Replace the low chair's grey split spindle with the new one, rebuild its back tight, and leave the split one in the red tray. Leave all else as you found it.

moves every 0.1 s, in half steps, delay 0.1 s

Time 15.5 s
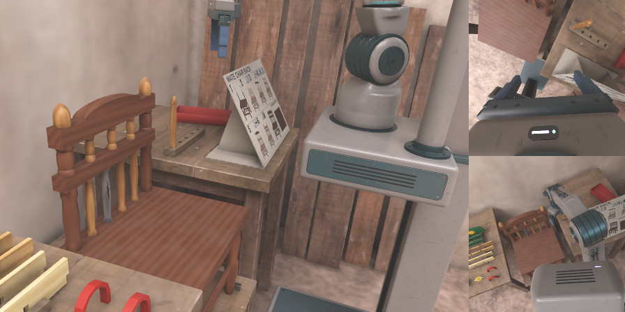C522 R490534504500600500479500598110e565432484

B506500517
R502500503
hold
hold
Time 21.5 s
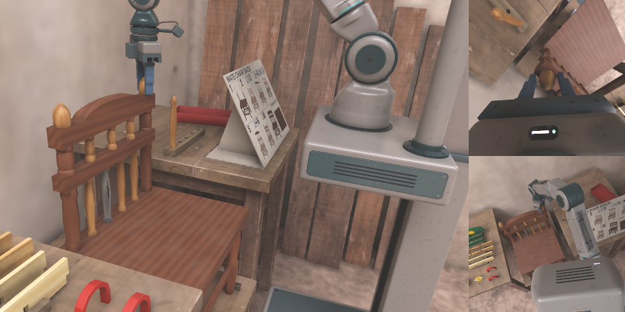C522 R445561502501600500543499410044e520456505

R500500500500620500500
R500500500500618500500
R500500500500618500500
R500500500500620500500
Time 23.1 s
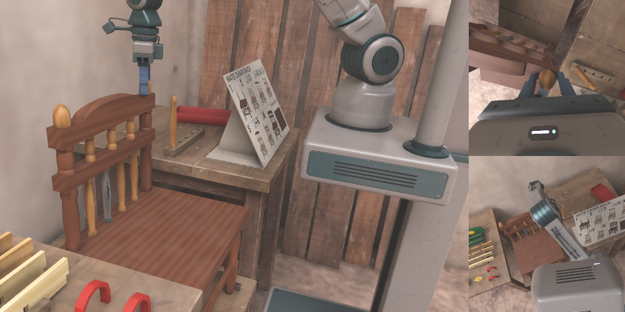C522 R445562502501600500499500600044e515458474

hold
hold
hold
R500502500500450500482
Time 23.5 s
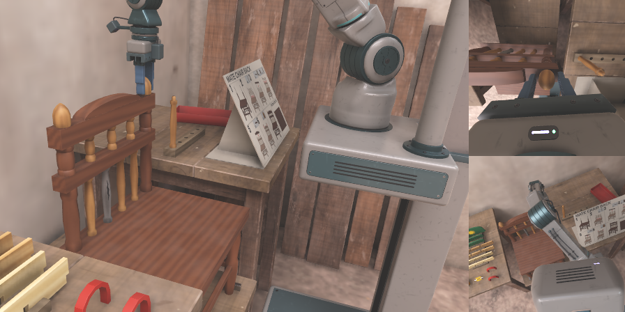C522 R445561502501600500520500598044e515458471

R500502500500400500500
R501500502500382500500
R501500502500382500500
R501500502500380500500
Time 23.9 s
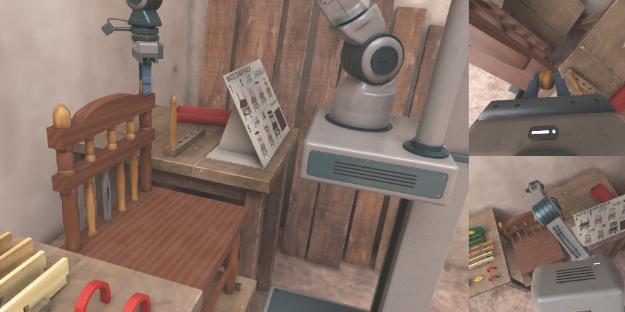C522 R445562502501600500453500588031e516457476

R501500502500380500495
R501500502500382500500
R501500502500382500500
R501500502500380500500
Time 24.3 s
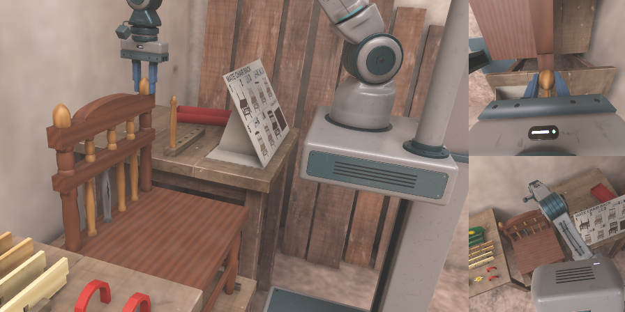C522 R445562502500600500402500518031e517455484

R501500502500380500500
R501500502500380500500
R501500502502380499500
R501500502502382499500
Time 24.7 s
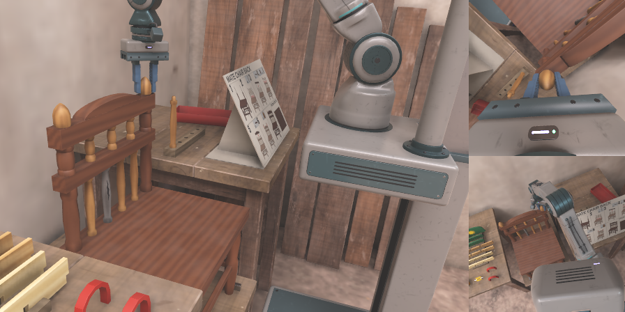C522 R445562502500600500418500443031e518454492

R501500502502382499500
R501500502502380499500
R501500502502380499500
R501500502502380499500
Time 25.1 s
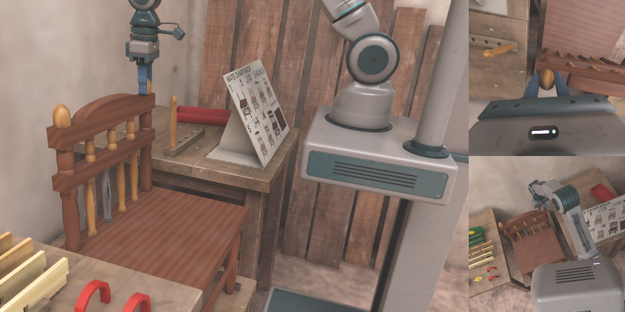C522 R445561502500600500504500400031e519454499

R501500502502380499500
R501500502502382499500e502510544
R501502502502382499500
R501502502500380500500
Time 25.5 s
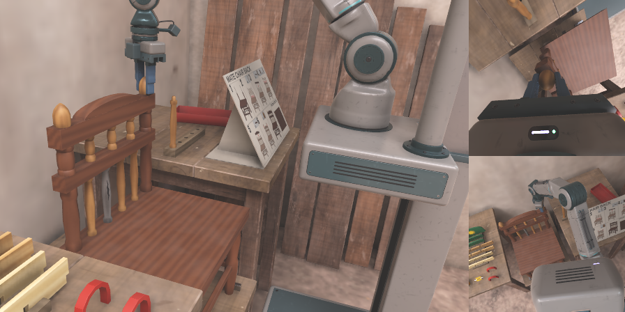C522 R445561502500600500574500432031e520456508

R501502502500380500500
R501502502502382499500
R501502502502382499500
R501502502501380497500
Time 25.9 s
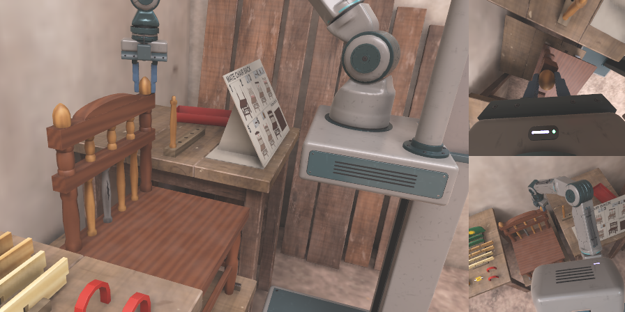C522 R445561502500600500597500526031e521459516

R501502502499396498508
R501502502499480498500
R501502502500570500513
R501502502500614500500
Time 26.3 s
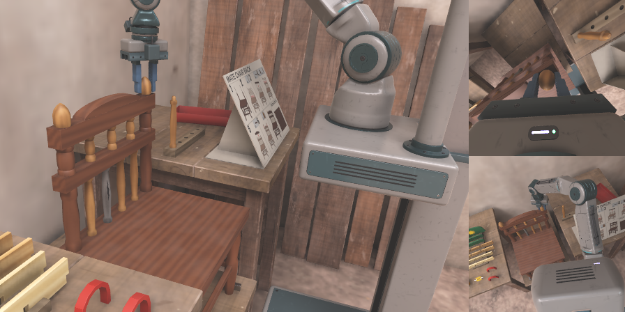C522 R445561502501600500579500562043e521461521

R501500497500620500500
R502500499500620500500
R500498500501620502500
R499498498500620500500
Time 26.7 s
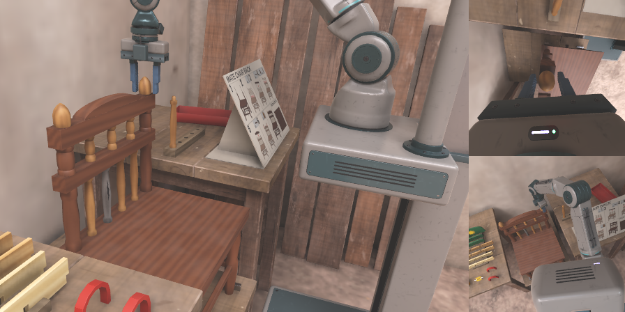C522 R446562502501600500597499477044e520458513

R499498498500618500500
R500500500500618500500
R502500499500620500500
R500500500498620501500
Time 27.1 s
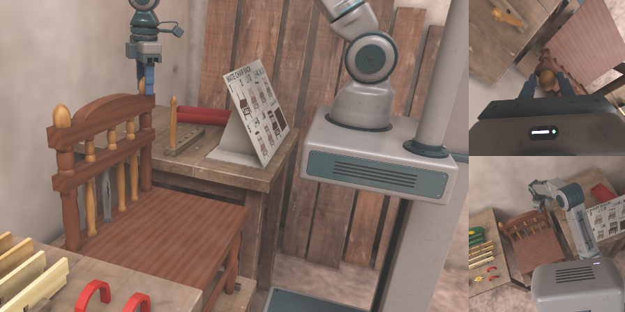C522 R446562502501600500543500410044e520455505

R500500500499618503500
R501500502500618500500
R500498500500620500500
R500500500500620500500
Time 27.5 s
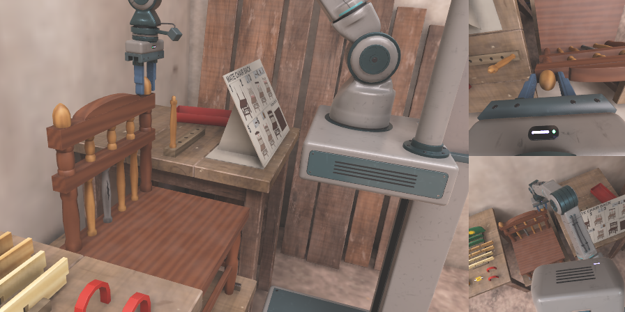C522 R446562502501600500456500410044e519454497

R500500500500618500500
R500500500498618501500
R500500500498620501500e497502473
R500500500500620500500
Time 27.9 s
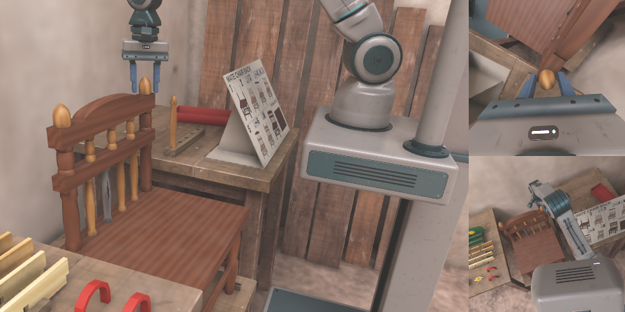C522 R445562502500600499402500478044e518454489

R500500500500618500500
R500500500500618500500
R500500500500620500500
R500500500500620500500
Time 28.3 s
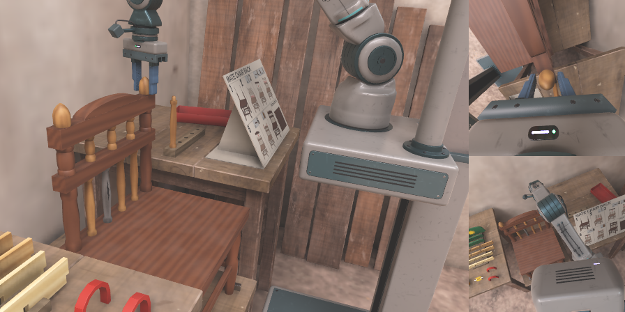C522 R445562502501600500422501563044e517455482

R500500500500618500500
R500500500498618501500
R500500500500610500500
R500500500500570500500
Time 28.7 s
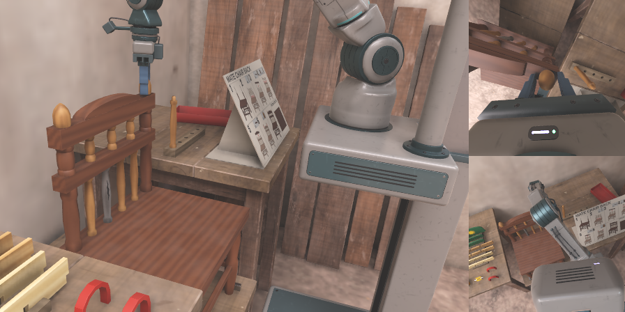C522 R445562502500600499500501600044e515457474

R500500500
R501500502500504500500
hold
hold
